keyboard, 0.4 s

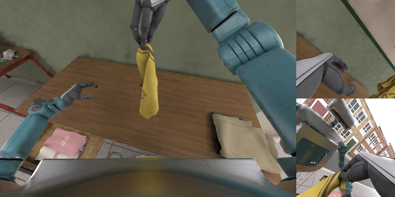R -14 139 290, -27 91 -32, -58 -42 -70, 0, tips 19 40 126, 22 52 126, 3 43 122. L -279 384 318, 100 0 2, 2 0 -100, 50, tips 15 -14 125, 21 -78 126, 5 -79 126. Base. Head 0 55. Camera 1441, 0 82 57, 100 0 0

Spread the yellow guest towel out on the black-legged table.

R> d2 w11 e4 L> d28 r11 q6 x12 thumb 0 1 -1 index 0 2 -1 middle 0 2 0
